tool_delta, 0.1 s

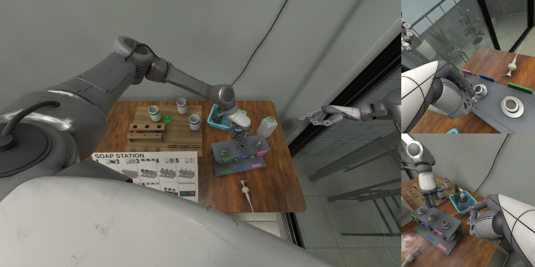R 451 546 355, -48 82 -32, -43 10 90, 0, tips 27 85 103, 30 114 134, 5 43 70, -11 40 63. L 171 657 391, -2 100 -5, -92 0 39, 6, tips 17 -40 134, 26 -64 135, 6 -60 134, -11 -46 60. Base. Head 22 58. Camera 846, 0 85 53, 100 0 0

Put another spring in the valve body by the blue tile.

R500500500t500500499i500504498m500500500r500500501 L514465505501500510494t499490497i498507498m500502499r500500500
